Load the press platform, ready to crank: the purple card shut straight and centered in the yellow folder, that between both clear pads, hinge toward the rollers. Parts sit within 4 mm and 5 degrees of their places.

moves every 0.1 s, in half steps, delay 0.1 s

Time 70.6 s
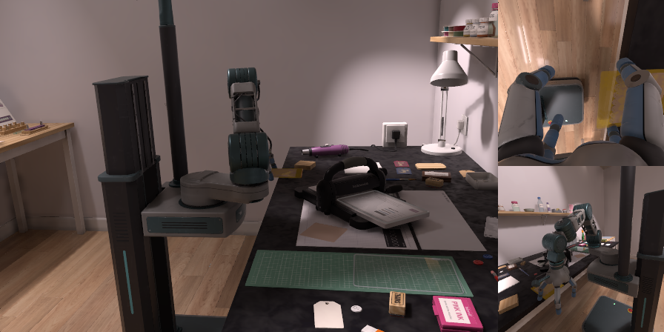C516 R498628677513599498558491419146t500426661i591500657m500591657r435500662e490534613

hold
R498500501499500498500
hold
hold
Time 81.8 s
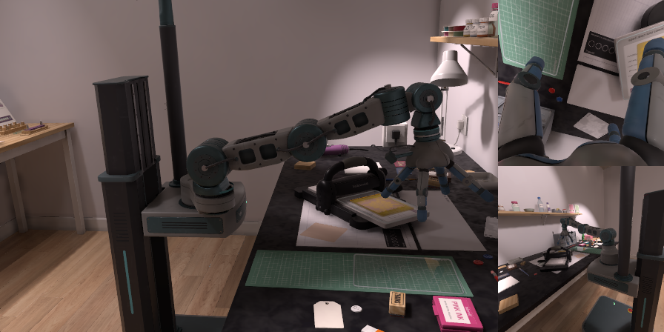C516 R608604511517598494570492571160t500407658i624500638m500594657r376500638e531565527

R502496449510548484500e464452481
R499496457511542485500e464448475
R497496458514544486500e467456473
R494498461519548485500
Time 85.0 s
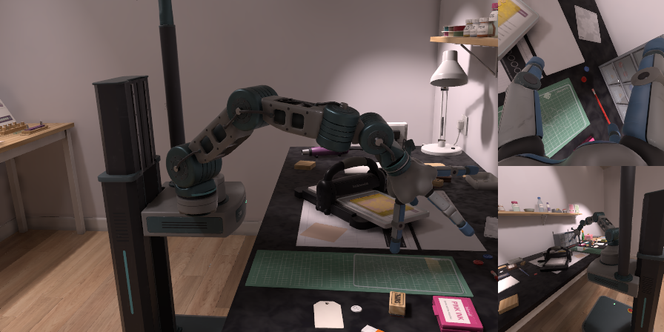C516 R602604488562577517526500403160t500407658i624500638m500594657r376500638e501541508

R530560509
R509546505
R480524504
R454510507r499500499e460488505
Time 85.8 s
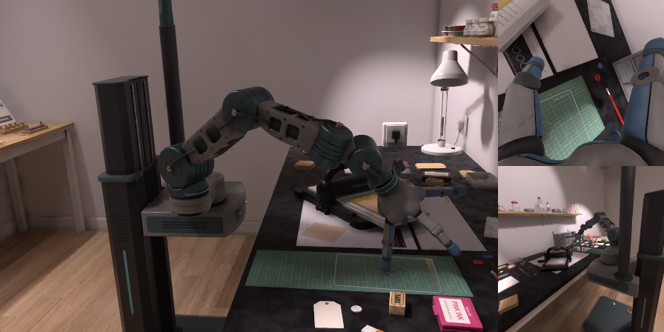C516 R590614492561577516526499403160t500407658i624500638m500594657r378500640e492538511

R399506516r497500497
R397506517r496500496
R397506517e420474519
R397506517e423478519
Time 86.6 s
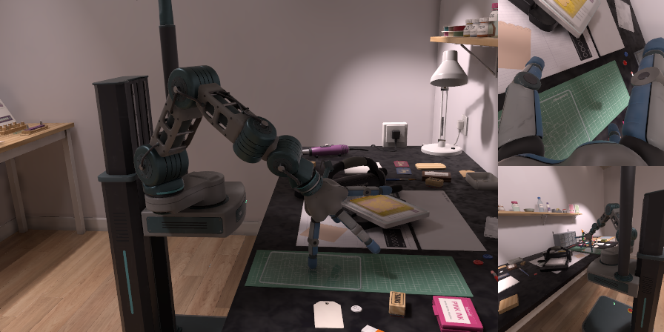C516 R548614499561578515526499403160t500407658i624500638m500594657r375500637e460526522

R406506518r498500498
R415506516r498500498
R429506514
R442506511
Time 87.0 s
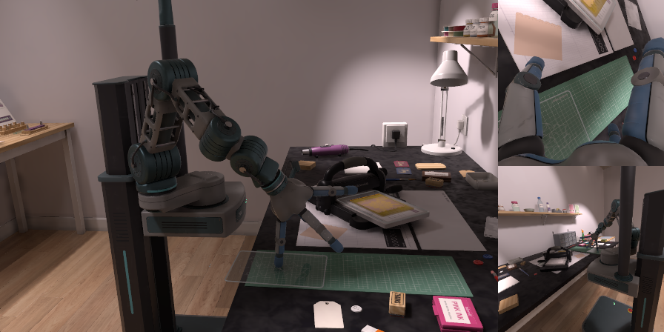C516 R531614502561578515526499403160t500407658i624500638m500594657r375500637e449522527

R448506509
R451502509
R468490505
R483476501503502500500
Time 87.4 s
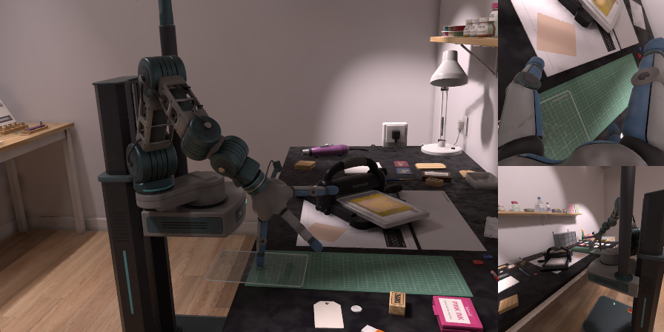C516 R522613504561577516526500403160t500407658i624500638m500594657r374500636e443520530

R467472498503508510500r501500500
R439480495505514525500r502500502
R424498492504522536500
R424514492503526542500
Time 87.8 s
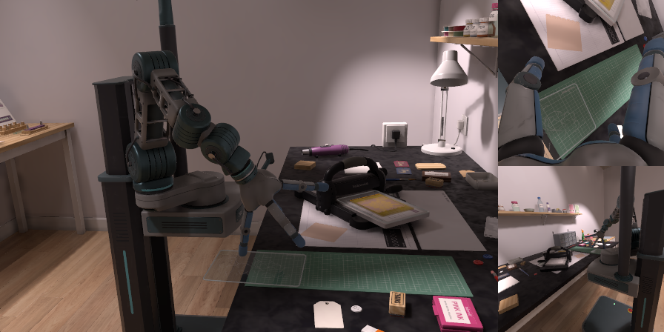C516 R511610503550586512516505401160t500407658i624500638m500594657r375500637e438517537

R422522494501528543500r501500501
R422526494499528542500
R428526494496528539500
R435522494495526535500
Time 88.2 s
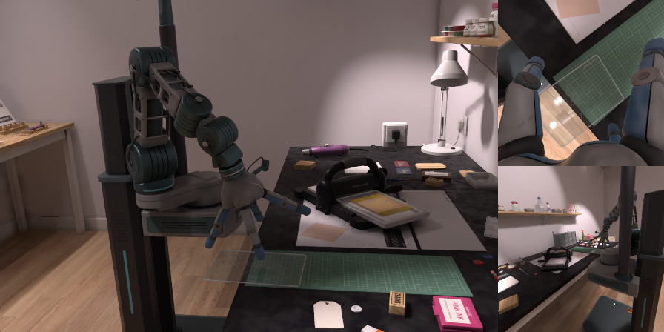C516 R494615501525597504493506400160t500407658i624500638m500594657r376500638e436515542

R441520494494524531500
R451518497494520528500
R470512498495512519500
hold
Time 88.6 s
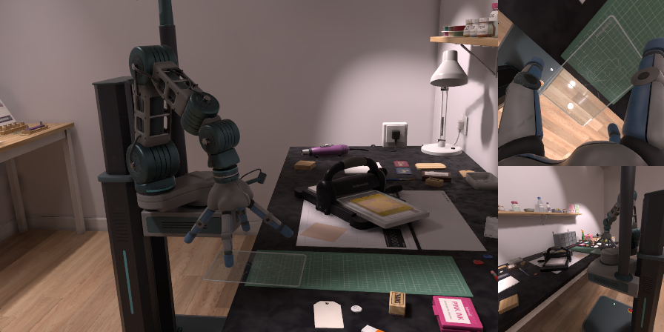C516 R484619500508600499479500402160t500407658i624500638m500594657r376500638e436514544

hold
R500500500
hold
hold
R500524497500502500500
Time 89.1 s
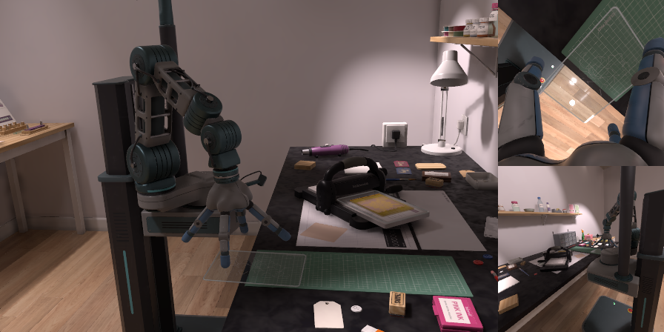C516 R484619500507600498479500402160t500407658i624500638m500594657r376500638e437514544

R503546495
R503550495
R502544496
R499538498
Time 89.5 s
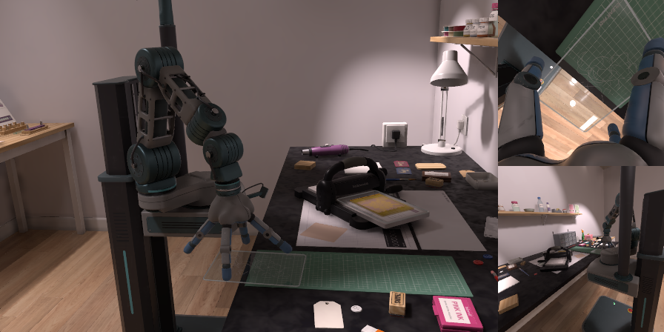C516 R484628499506600498478500403160t500407658i624500638m500594657r376500638e442516539

R500532500
R500518500
hold
R500500500
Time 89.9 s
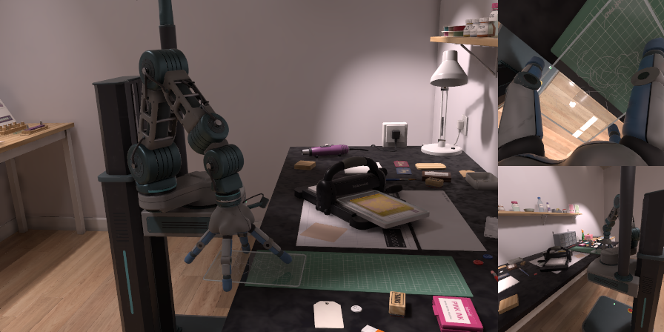C516 R484633499507600498478500403160t500407658i624500638m500594657r376500638e444517536

hold
Rt500506500m500494500
Rt500512500m500488500
Rm500488500
Rt500507499m500499500
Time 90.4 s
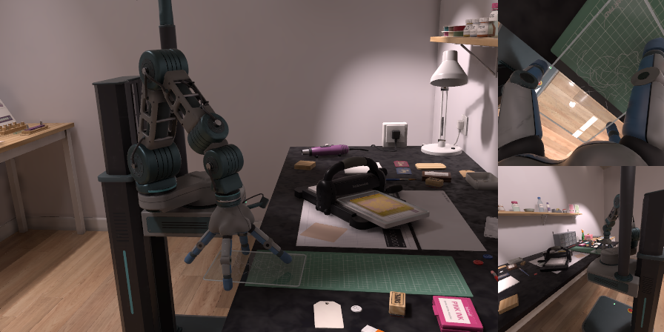C516 R484633499507600498478500403154t500415658i624500638m500587657r376500638e444517536

Rt500511503i498500502m500480505r502500502
Rt500525505i495500504m500456505r505500505
Rt500536503i493500506m500436499r507500506
Rt500537503i493500506r507500506
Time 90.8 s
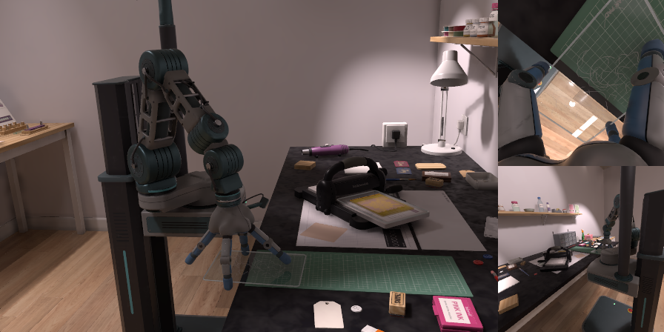C516 R484633499507600498478500403150t500417658i621500641m500586658r379500641e444517536

Rt500539501i493500505m500437497r507500505
Ri493500505r507500505
Ri493500505m500438497r507500505
Rt500534503i494500504r505500503
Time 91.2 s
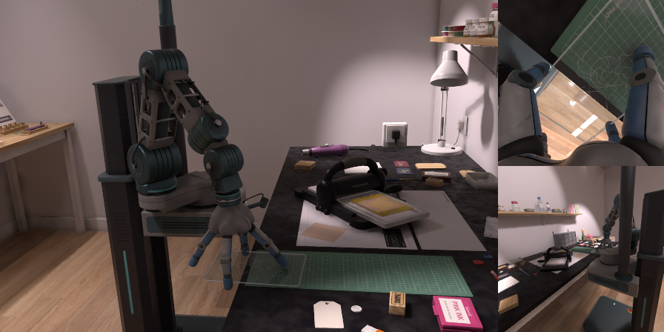C516 R484633499507600498478499403149t500418658i612500648m500586658r388500648e444517536

Rr512500507
Rr508500505
Rr519500509
Rr519500508
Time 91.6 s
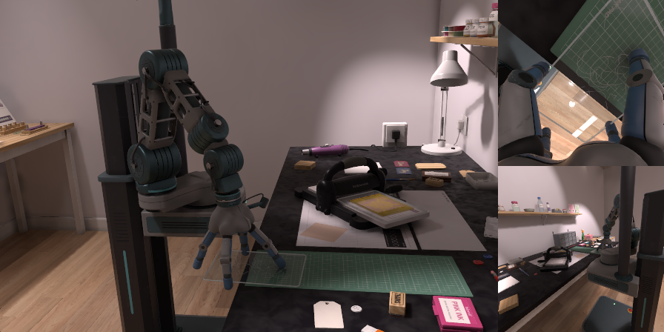C516 R484633499507600498478499403149t500417658i609500650m500585658r400500655e444517537

Rr519500508
Rr520500506
Rr520500505
Rr520500504
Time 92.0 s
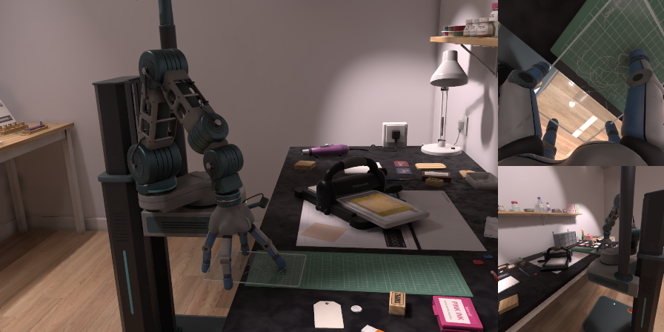C516 R484633499507600498478499403149t500417658i609500650m500585658r425500664e444517537

Rr521500502
hold
hold
R500482500r516500501
R500462500
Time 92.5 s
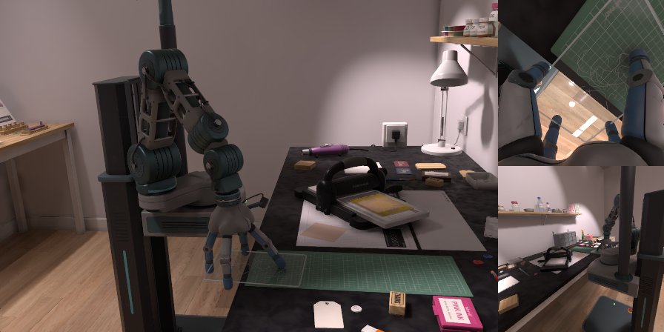C516 R484632499507600498478499403149t500417658i608500650m500585658r429500664e443516537

R502448499
R500446500
R500464500
R500486500
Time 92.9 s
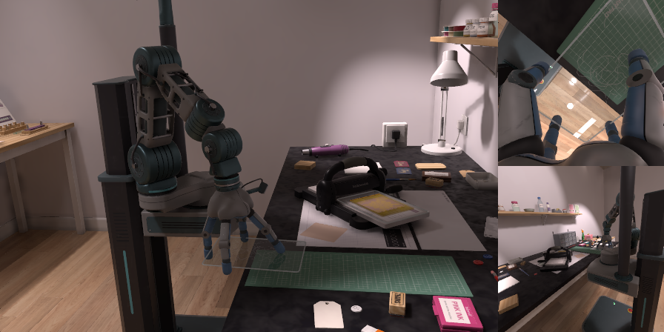C516 R484622499507600498478500403149t500417658i608500650m500585658r429500664e439514542

hold
hold
R521478494500494500500
R543458483500486500500
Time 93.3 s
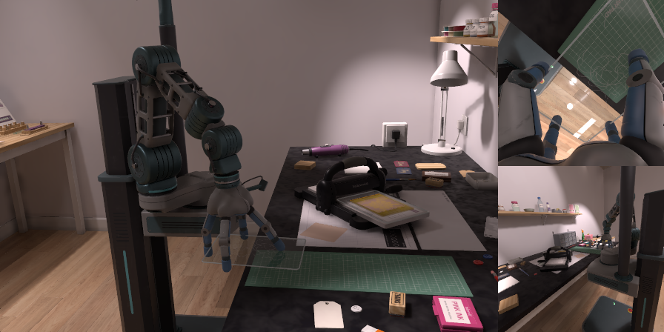C516 R485620499507600498479500402149t500417658i608500650m500585658r429500664e439514542

R565458475501474502500
R578470472501462502500
R590478470500456503500e559518459
R597482473498454501500
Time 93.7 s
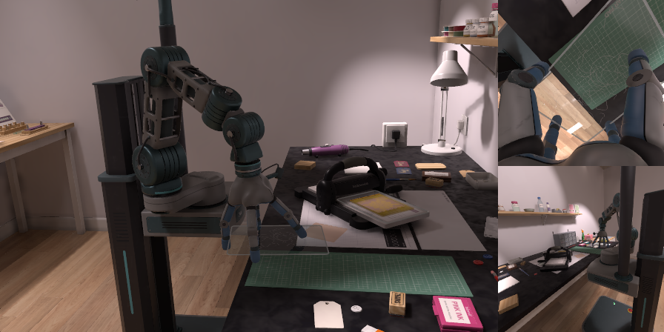C516 R501613493505600501504500400149t500417658i608500650m500585658r429500664e449516535

R602484476498452501500
R606486478498452501500
R604488485498452501500
R602488492498452501500
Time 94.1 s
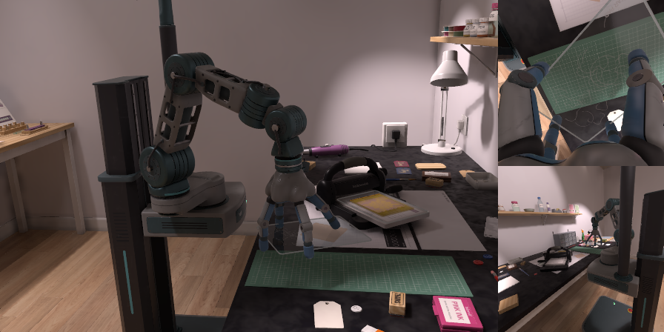C516 R523610488503600502539501408149t500417658i608500650m500585658r429500664e465520526

R604488500497452500500
R606488506497452500500
R604488516497452500500e579526489
R601488523497452500500e576530495
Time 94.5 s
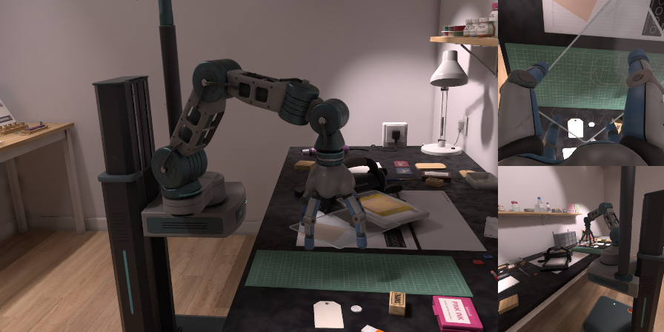C516 R545607489501600502569500428149t500417658i608500650m500585658r429500664e483525522

R599488533497452500500
R597488539497454500500
R592488549497454500500
R587488555497452500500
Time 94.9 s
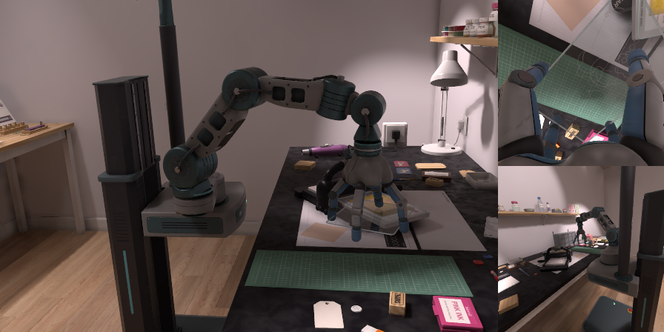C516 R565605497500600501590500457149t500417658i608500650m500585658r429500664e499530524

R582488562497452500500
R580488569497452500500
R572488575497452500500
R567490579497452500500
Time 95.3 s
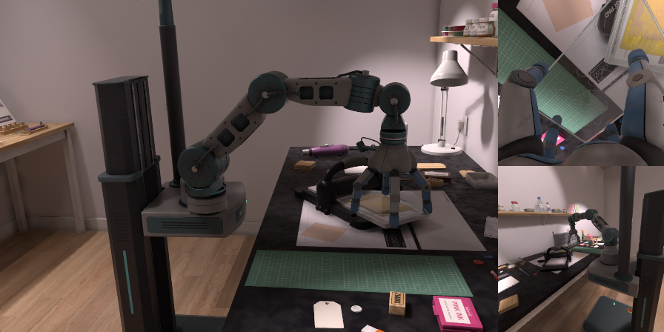C516 R582602512500600499600500491149t500417658i608500650m500585658r429500664e512533531

R563492583497452500500
R558496587497454500500e545510549
R547504586497456500500e538512546
R538512580499460498500
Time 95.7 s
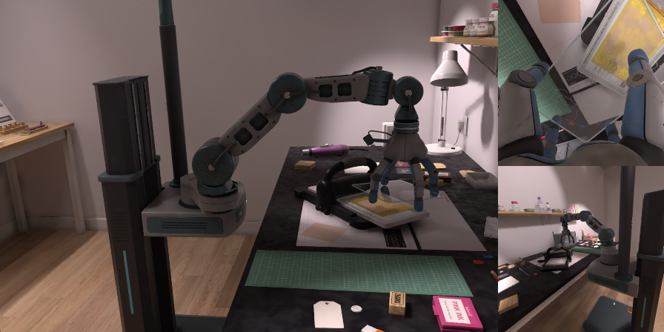C516 R593602527500600498598500522149t500417658i608500650m500585658r429500664e521535538

R523522569499468498500
R510530556499478498500
R503522532499488498500
R500508510
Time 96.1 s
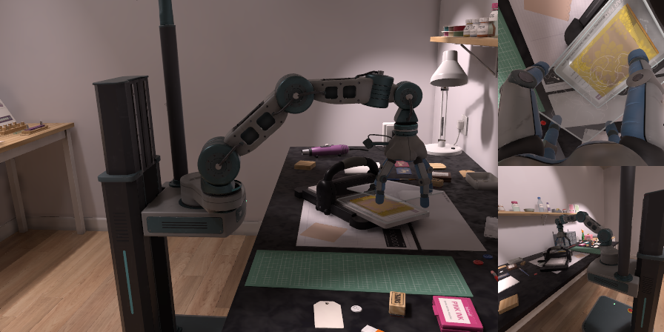C516 R598607541502600496590500543149t500417658i608500650m500585658r429500664e525537546

hold
hold
hold
R495518504
R492538509
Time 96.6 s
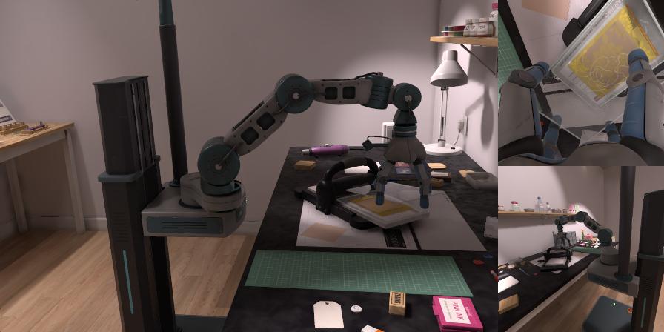C516 R598607541502600496590500543149t500417658i608500650m500585658r429500664e525537546

R490540513
R491530515
R489518522
R487510529
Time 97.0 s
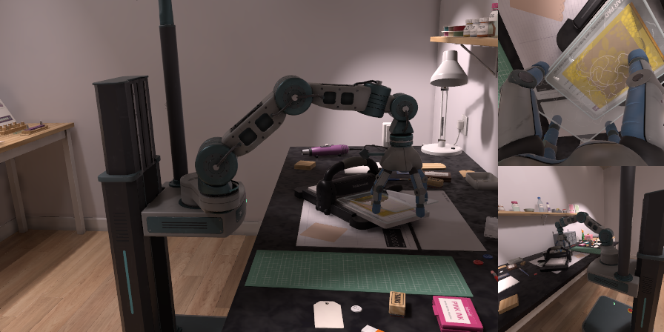C516 R596615544502600496590500543149t500417658i608500650m500585658r429500664e524538546

R485506533
R486504530
R490502519
R495500507501500502500
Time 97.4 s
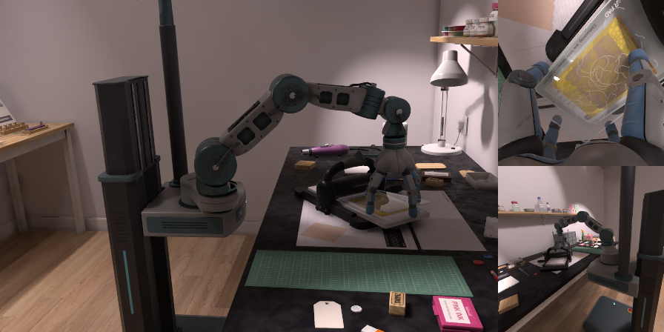C516 R593617550502600496590500543149t500417658i608500650m500585658r429500664e521536549

hold
hold
Rr494500499
Rr492500499
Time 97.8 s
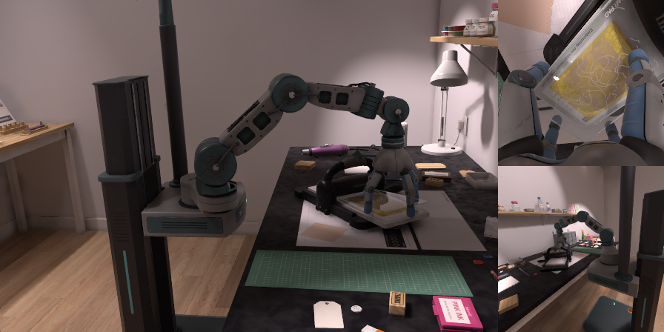C516 R593617551502600497590500543149t500417658i608500650m500585658r429500664e521536548

Rr480500494
Rr480500494
Rr481500493
Rr484500493
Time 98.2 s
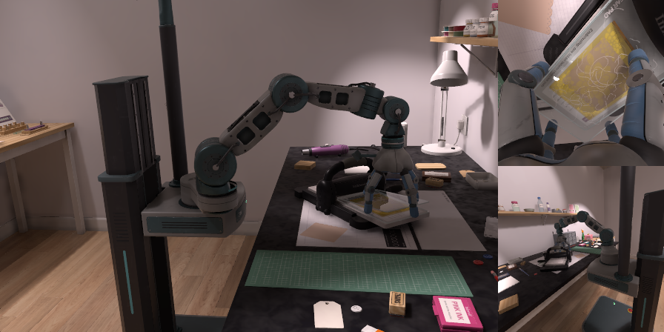C516 R593617551501600497590500543149t500417658i608500650m500585658r409500659e521536548

Rr487500494
Rr490500495
hold
hold
